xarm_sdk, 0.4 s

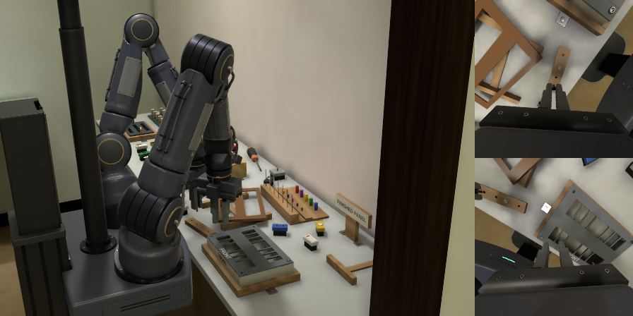R 295 -5 871, -1 0 -100, 64 -76 0, 19. L 292 178 837, 0 0 -100, -91 -41 0, 7. Base. Camera -200 -1285 1576, 37 86 -36, 92 -40 -2
right.set_servo_cartesian([295.3, -5.5, 871.0, -179.9, 0.3, 40.1])
right.set_gripper_position(146)
left.set_servo_cartesian([292.0, 178.2, 836.5, 180.0, 0.1, -66.0])
left.set_gripper_position(57)
base.move(0.0, 0.0, 0.0)

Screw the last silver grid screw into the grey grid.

right.set_servo_cartesian([295.5, -5.4, 870.9, -179.9, 0.3, 40.1])
left.set_servo_cartesian([309.5, 195.3, 867.8, 179.9, 0.3, -14.9])
left.set_gripper_position(1)
base.move(-0.1, 0.2, 0.0)
